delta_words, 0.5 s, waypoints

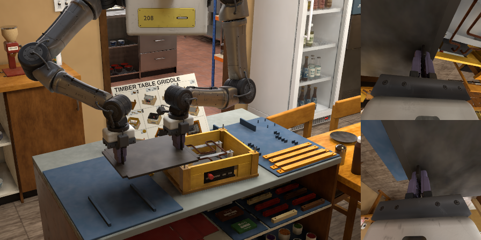R -199 663 1279, 0 100 0, 88 0 47, 6. L -7 664 1382, 0 100 0, 88 0 48, 6. Base. Camera 846, 0 38 92, 100 0 0

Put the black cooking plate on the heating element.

R right 151 down 20 away 123 cw 4 close 6 L right 157 down 20 away 111 cw 4 close 6 B500500500
